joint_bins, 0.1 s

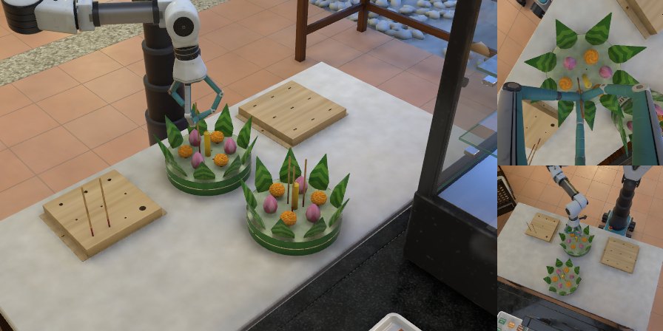R joints 70 57 -81 116 73 -84 48, 540 -257 140, 8 2 -100, 98 19 8, 0, tips 0 -6 167, 6 4 167, -5 3 167. Torso joints 457. Base. Camera 1622 -1030 1056, -59 52 -62, 66 75 -1

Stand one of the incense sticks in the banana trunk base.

127 128 128 127 127 129 128 0 128 128 128 128 128 128 128 128 128 128 128 128 128
